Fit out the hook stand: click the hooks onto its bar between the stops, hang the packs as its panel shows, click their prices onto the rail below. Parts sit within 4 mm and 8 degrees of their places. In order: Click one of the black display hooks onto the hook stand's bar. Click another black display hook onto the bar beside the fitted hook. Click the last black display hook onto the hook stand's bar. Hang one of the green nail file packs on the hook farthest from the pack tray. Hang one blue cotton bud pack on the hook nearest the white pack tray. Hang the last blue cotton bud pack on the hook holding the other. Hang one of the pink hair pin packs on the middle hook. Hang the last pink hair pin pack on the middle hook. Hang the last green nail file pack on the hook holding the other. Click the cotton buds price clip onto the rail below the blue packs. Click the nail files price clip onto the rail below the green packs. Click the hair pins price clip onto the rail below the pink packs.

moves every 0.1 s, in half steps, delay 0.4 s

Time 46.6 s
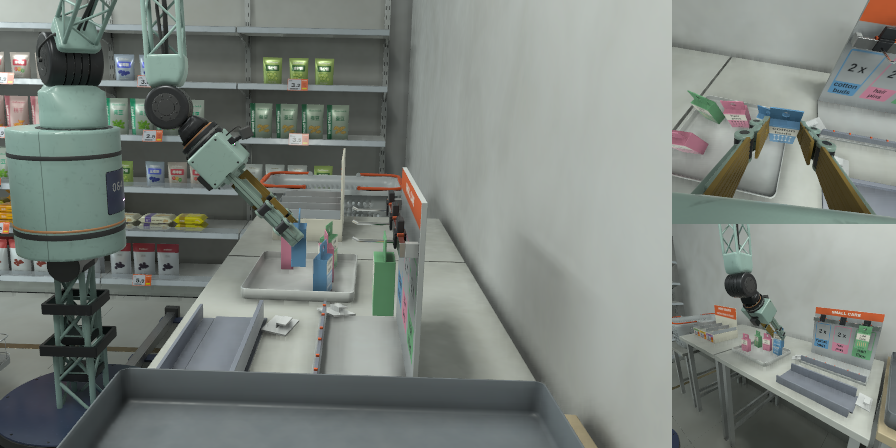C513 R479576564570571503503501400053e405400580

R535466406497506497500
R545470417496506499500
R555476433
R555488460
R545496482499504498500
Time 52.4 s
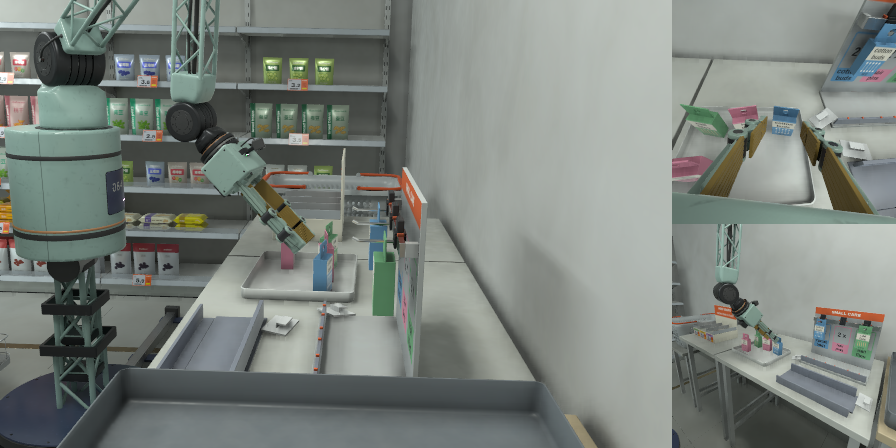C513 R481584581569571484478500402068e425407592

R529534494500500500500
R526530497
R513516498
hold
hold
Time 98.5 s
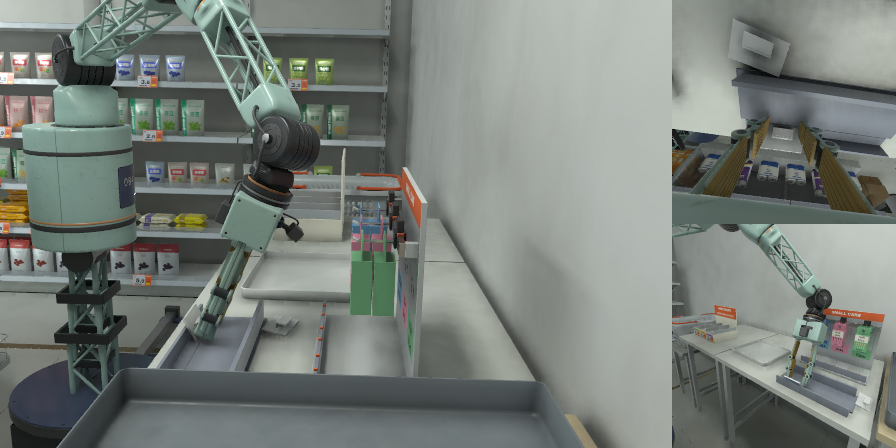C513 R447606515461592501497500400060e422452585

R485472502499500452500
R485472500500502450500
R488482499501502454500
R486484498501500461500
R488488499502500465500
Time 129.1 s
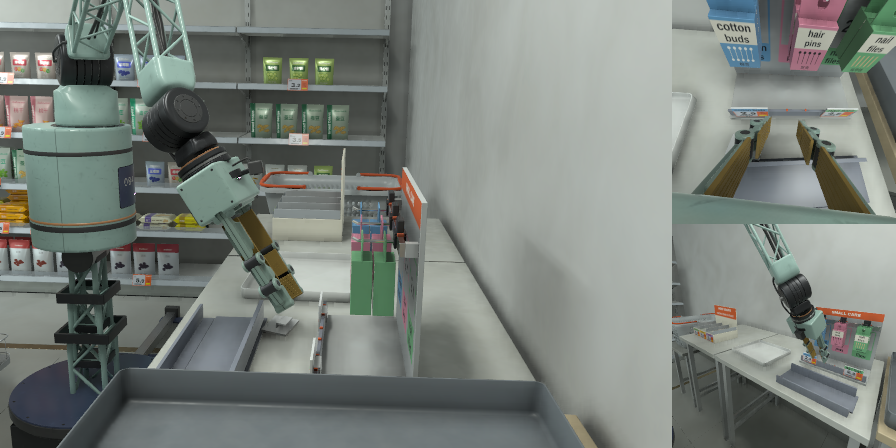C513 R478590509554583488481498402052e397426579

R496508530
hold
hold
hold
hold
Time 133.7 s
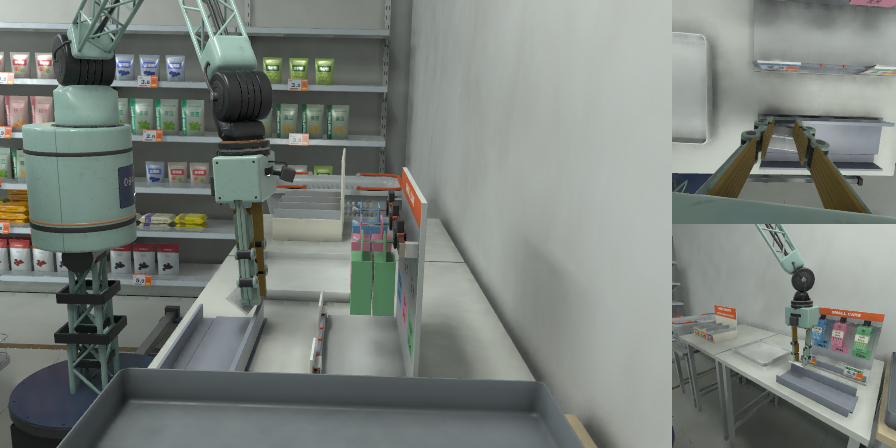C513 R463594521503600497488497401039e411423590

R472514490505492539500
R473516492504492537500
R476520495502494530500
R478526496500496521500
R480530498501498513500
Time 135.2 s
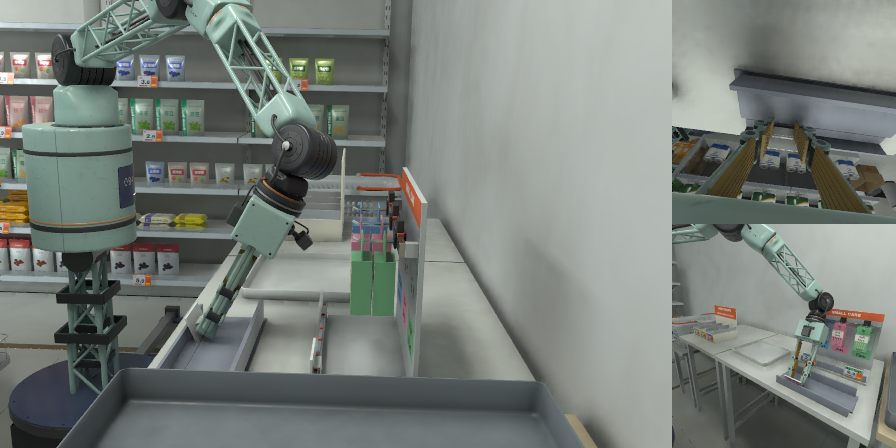C513 R447606515453588501497500400047e426460586

hold
R496492499499500489532
R494484500498500477500
R489472501498500464500
R489472501499500454500
R485470500500500448500
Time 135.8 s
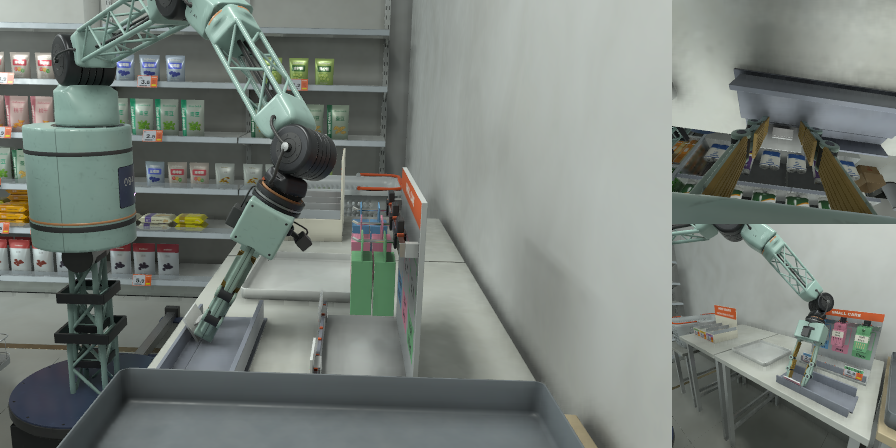C513 R447606516453588502497500400060e426460586

R485472500500500448500
R487478501502500451500
R487484501503502455500
R486488498501502459500
R490492497500500465500
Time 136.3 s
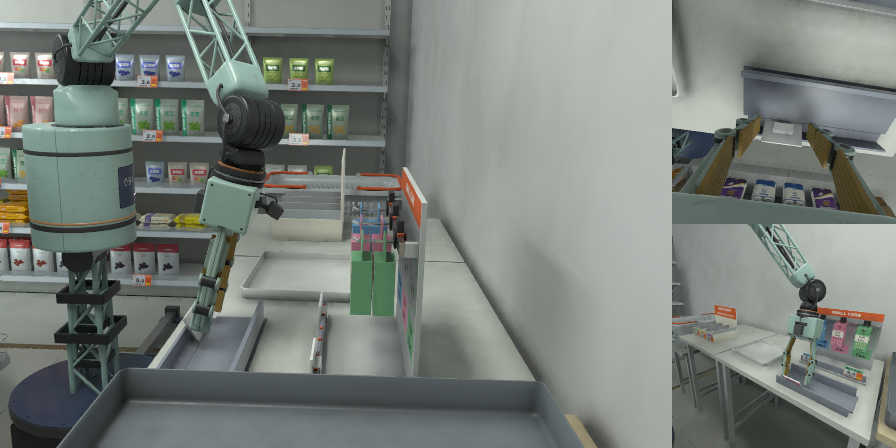C513 R444601516481598500498499400092e412434584

R490494499501500469500
R492494500503500470500
R490496499503500470500
R492498498501500469500
R492500498501500469500
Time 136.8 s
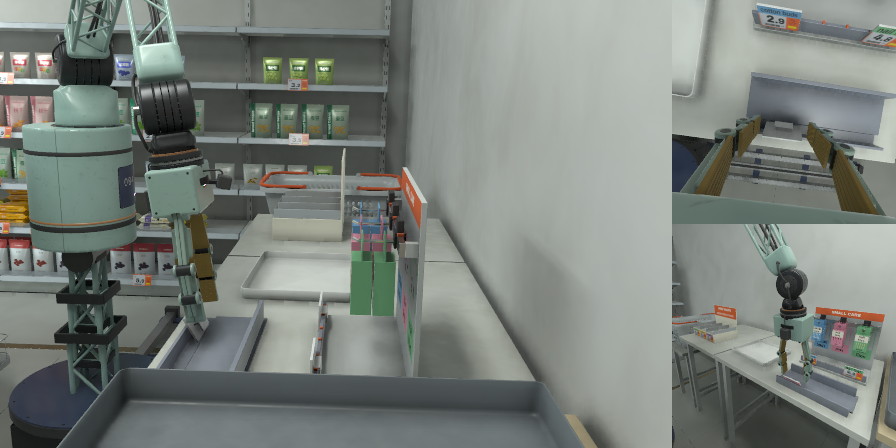C513 R441598516517599499498499400092e393420580

R492500498501500467500
R492500500500500463500
R490502499499500460500
R488502499499500454500
R490504499500500450500
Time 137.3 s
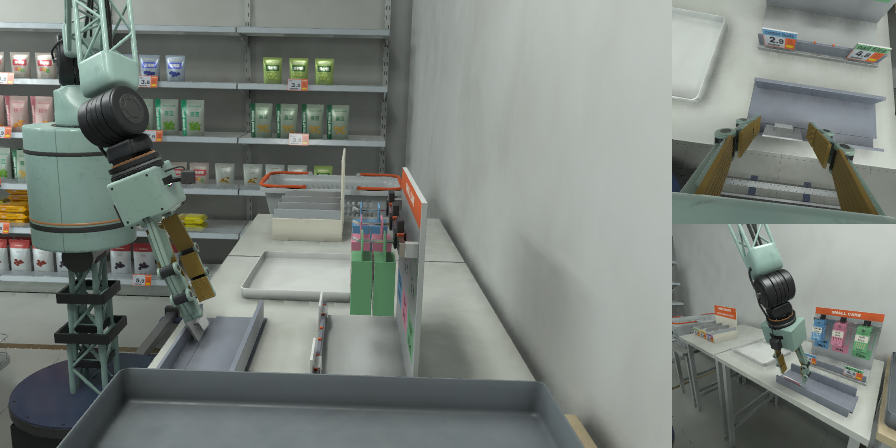C513 R439597516541591499498500400092e381419574

R490504497498500448500
R490502497498500449500
R490502497498500456500
R492502498499500466500
R498500499500500479500
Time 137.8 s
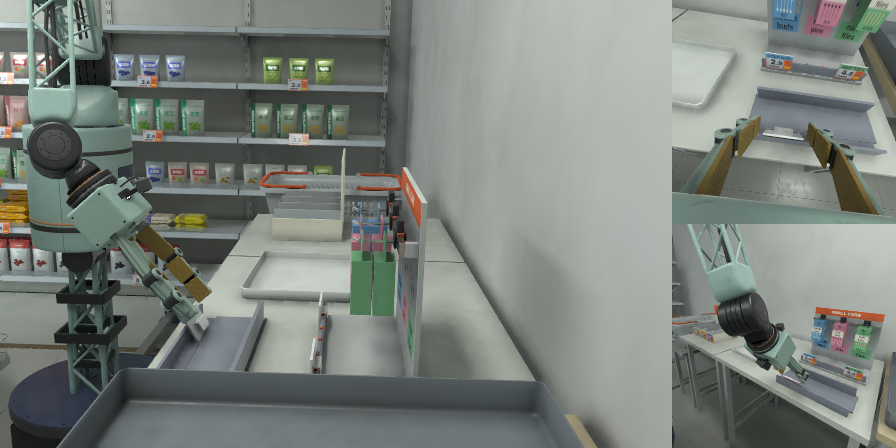C513 R437597516569573498498500400092e365428564

hold
hold
hold
R500502500
hold
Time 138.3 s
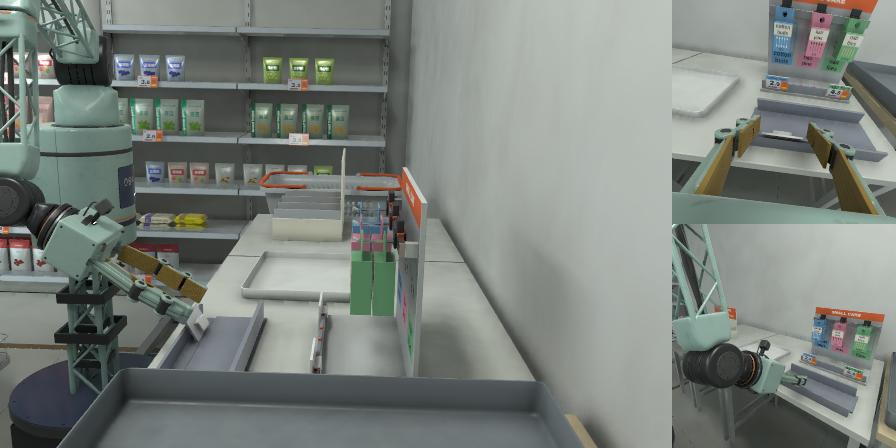C513 R435598516587549498498500400092e354445555

hold
hold
R502508501500500492500
R504514501500500485500
R502520501499500481500
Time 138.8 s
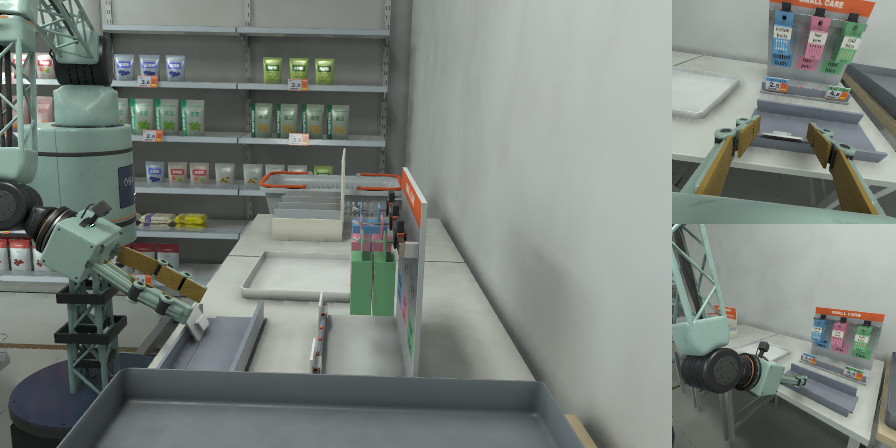C513 R435598516588547498497500400092e353446555

R502514501499502483500
R500510500499502487500
hold
hold
R500500500500500500480
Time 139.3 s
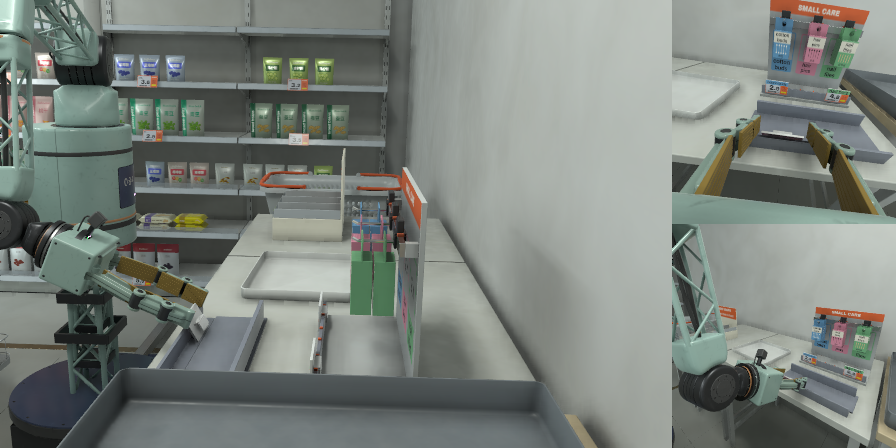C513 R435601516592539498498500400092e352453552

hold
hold
hold
hold
R500500500500500500493
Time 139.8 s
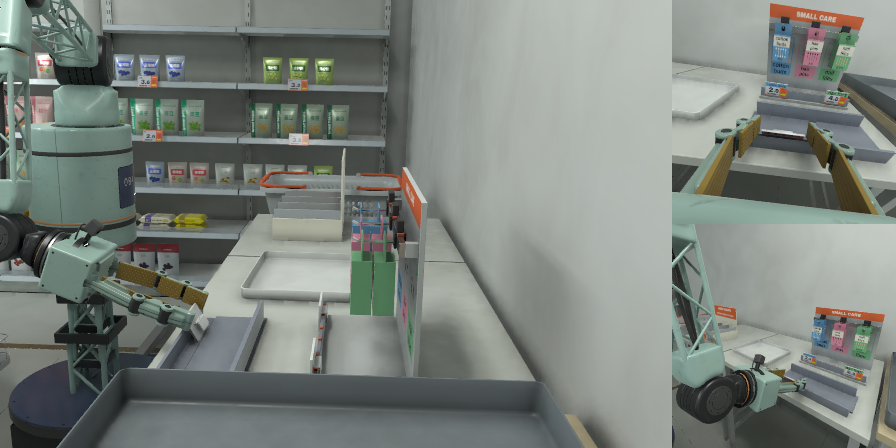C513 R436601516594535497497500400086e351458551

hold
R500500500500500500504
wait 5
R506482500501500504500
R519464499500500508500
R540446499501500519500
R562442495500500529500
R582452484501498534500
R592468470501500532500
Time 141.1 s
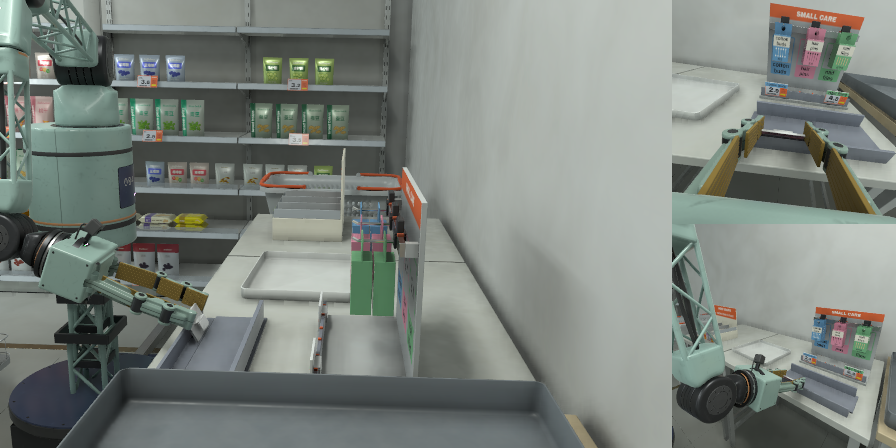C513 R436600516593536497497500400078e351457551

R597484459501500527500
R598490455499502525500
R597494451497504524500
R597494451497504524500
R594496454498502522500
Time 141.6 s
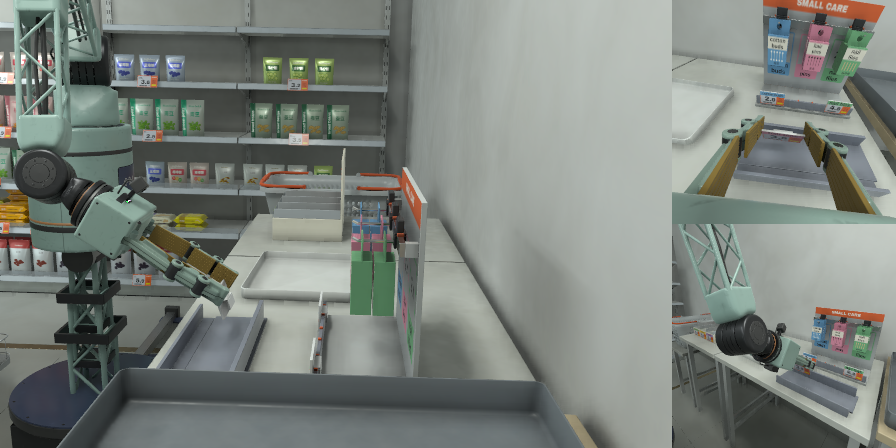C513 R452589513584555499498501400078e367435562

R589498459496502520500
R577506470496504513500
R563510483496504507500
R548514491
R537514496
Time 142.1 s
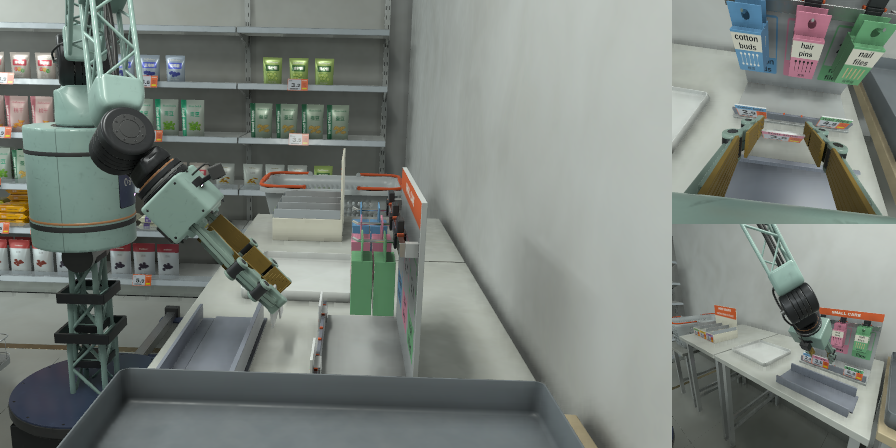C513 R477587501569572500499502400078e387435569

R521512500
R508506502
hold
hold
hold
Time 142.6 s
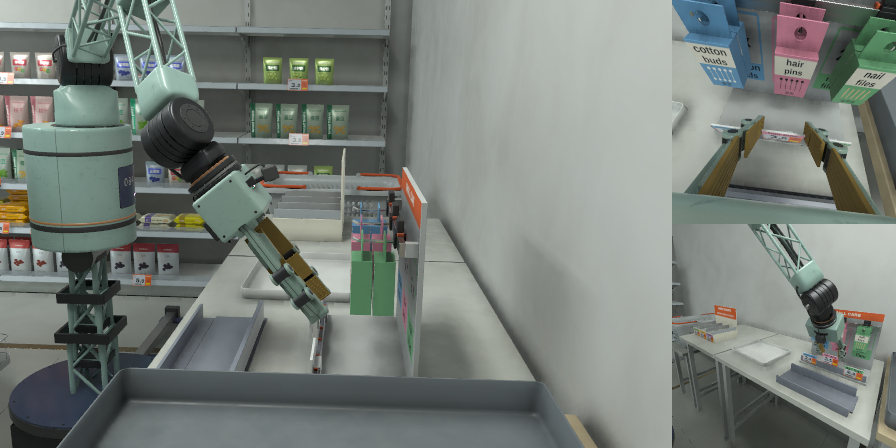C513 R493589496564577498497500400078e398442572

R498508499502500501500
R501512498
R504512499
R506504500
R504508501
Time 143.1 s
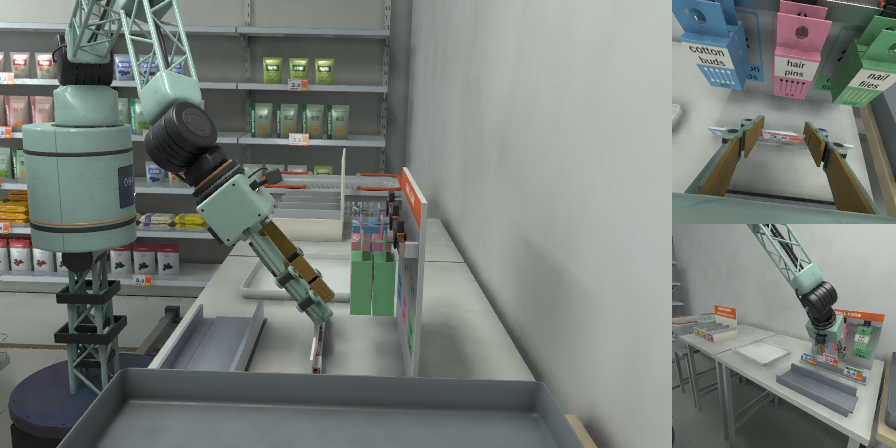C513 R494590496564577498497500400078e398442572

R500516500
R498524499
R498524499
R500516500
R500506500
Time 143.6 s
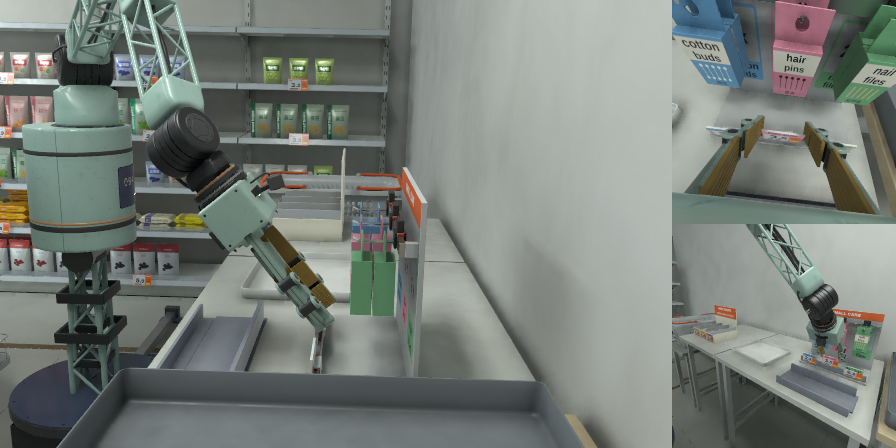C513 R494592496564577499497501400078e399445572

hold
hold
R502514501
R504524499
R502522499
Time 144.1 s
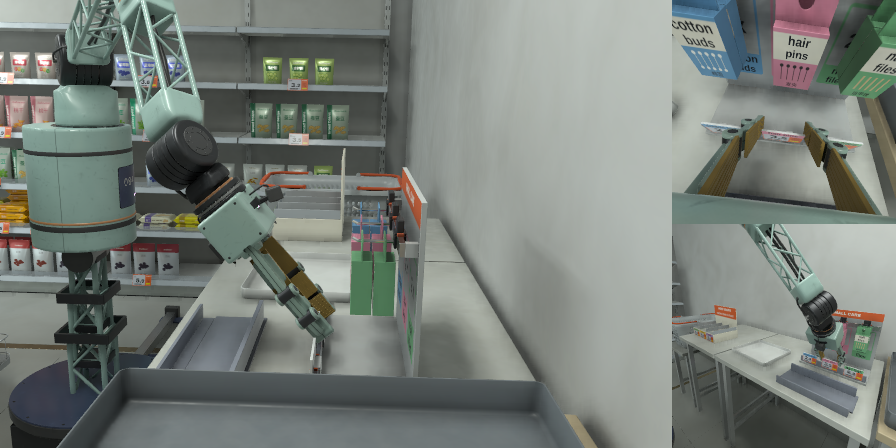C513 R494596496564577499497501400078e399448571

hold
R504522499
hold
R504520499
R502512499
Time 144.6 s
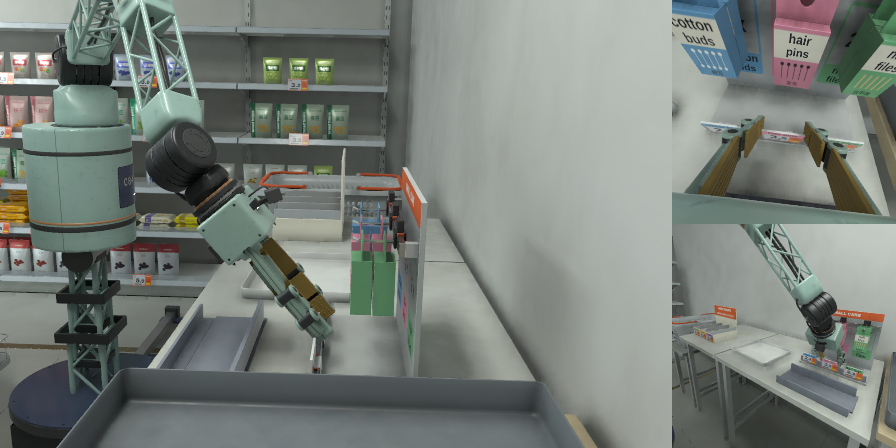C513 R494597496564577499497501400078e399449570

R501504498
R501500498
R501496498
hold
hold
R501496498499500502512
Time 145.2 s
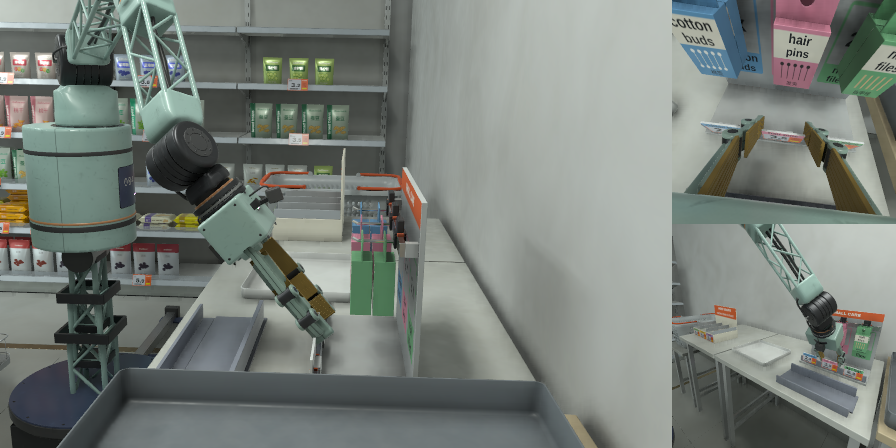C513 R494597496564577499497501400078e399449571

hold
hold
hold
R500500500
hold
hold
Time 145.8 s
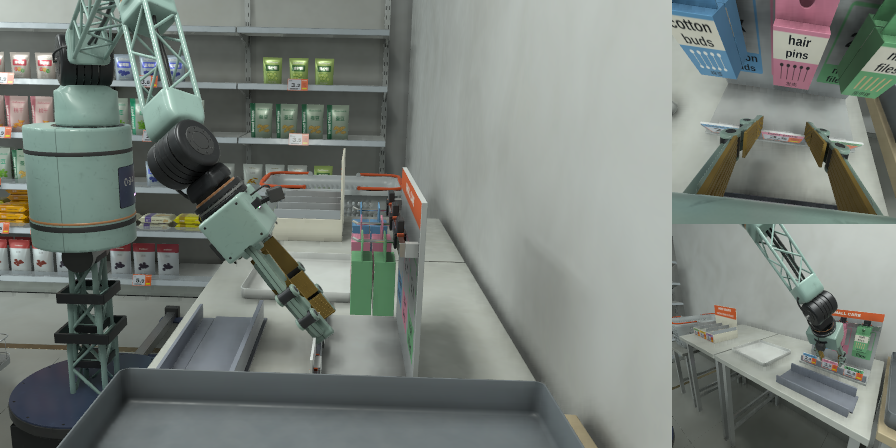C513 R494596496564577499497500400089e400448571

hold
R491484502
R481466501501500498520
R462450502500500494500
R446450501499500489500
R426456504499500481500
R416464503501500475500
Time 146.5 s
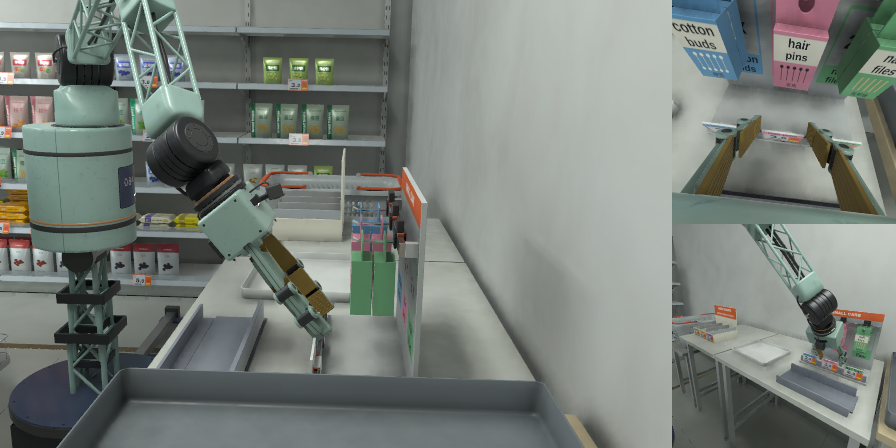C513 R493594496564577498497500400090e399447571

R416474501501498473500
R427478502503498476500
R445482503502498480500
R462488502502496486500
R481496501
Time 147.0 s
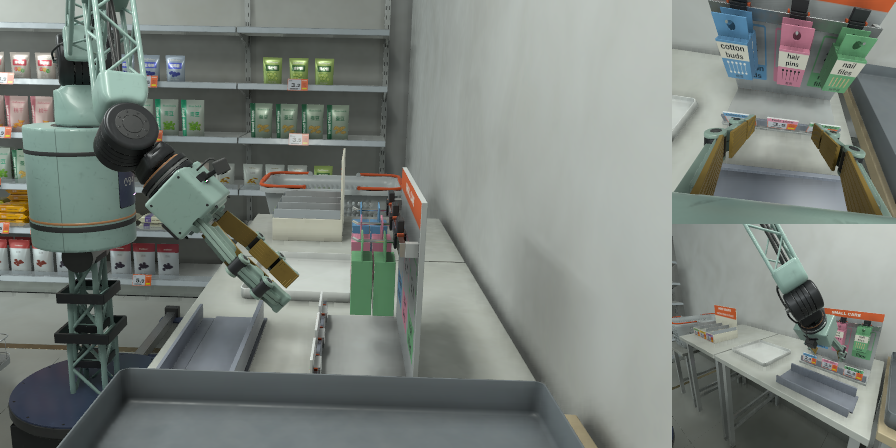C513 R476583497574567496495499400110e386435569

hold
hold
hold
hold
hold
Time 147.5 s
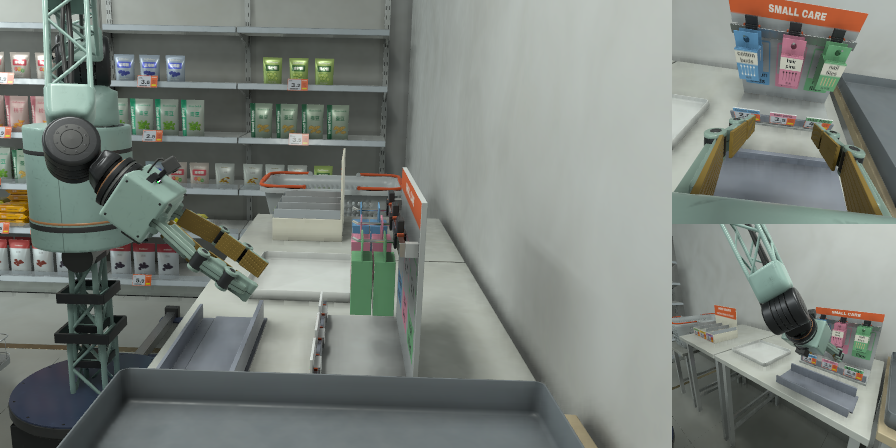C513 R465580497582557497497500400110e374435564

hold
hold
hold
hold
hold
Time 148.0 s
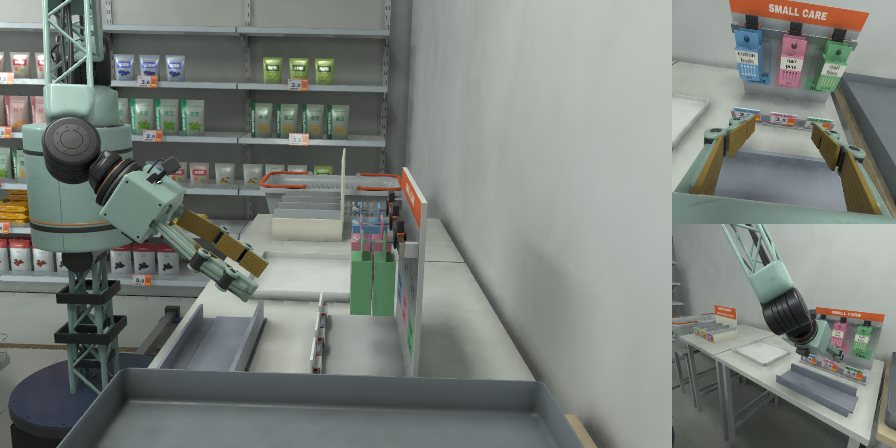C513 R465580497582558498497500400110e374435564

hold
hold
hold
hold
hold
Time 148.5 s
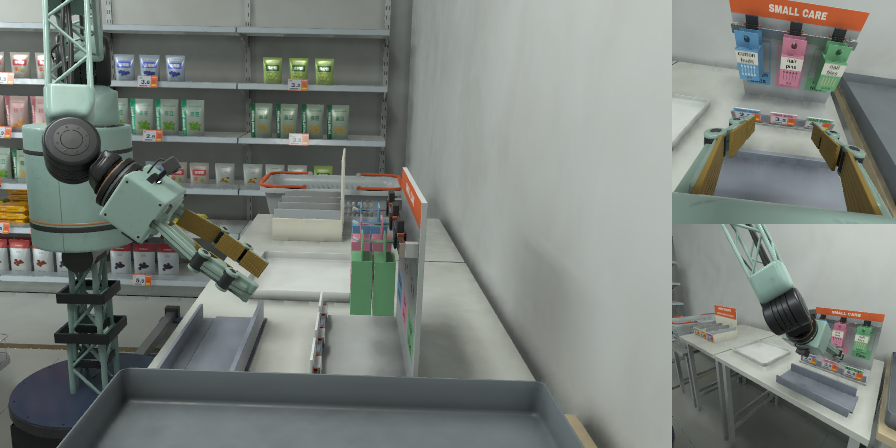C513 R465580497582558498497500400110e374435564

done
